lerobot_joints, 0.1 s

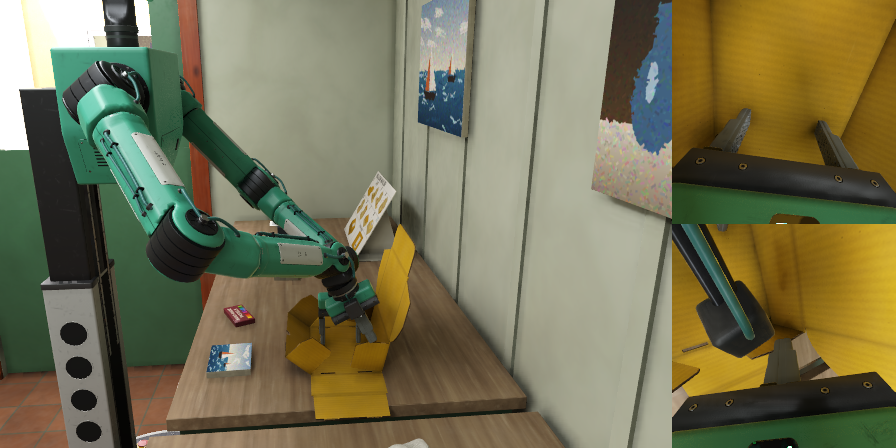R joints 40 46 -73 93 30 -56 -31, 607 -280 98, 46 -1 -89, 89 -2 46, 0. L joints 44 -12 -76 41 42 -72 -35, 552 -129 15, 0 1 -100, -100 2 0, 80. Torso joints 869. Base. Camera 433 -1350 668, 9 96 -27, 100 -9 -1
{"right_j1.pos": 40.0, "right_j2.pos": 45.8, "right_j3.pos": -72.8, "right_j4.pos": 92.8, "right_j5.pos": 30.2, "right_j6.pos": -55.6, "right_j7.pos": -30.5, "right_grip.pos": 0, "left_j1.pos": 44.3, "left_j2.pos": -11.9, "left_j3.pos": -75.8, "left_j4.pos": 41.5, "left_j5.pos": 42.2, "left_j6.pos": -71.8, "left_j7.pos": -35.4, "left_grip.pos": 73, "t1.pos": 869.1, "forward.pos": 0.0, "left.pos": 0.0, "turn_left.pos": 0.0}

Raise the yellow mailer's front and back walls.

{"right_j1.pos": 36.6, "right_j2.pos": 46.5, "right_j3.pos": -72.6, "right_j4.pos": 94.2, "right_j5.pos": 23.6, "right_j6.pos": -53.2, "right_j7.pos": -26.3, "right_grip.pos": 0, "left_j1.pos": 44.0, "left_j2.pos": -12.5, "left_j3.pos": -75.9, "left_j4.pos": 39.6, "left_j5.pos": 42.1, "left_j6.pos": -70.4, "left_j7.pos": -35.9, "left_grip.pos": 73, "t1.pos": 868.3, "forward.pos": 0.0, "left.pos": 0.0, "turn_left.pos": 0.0}
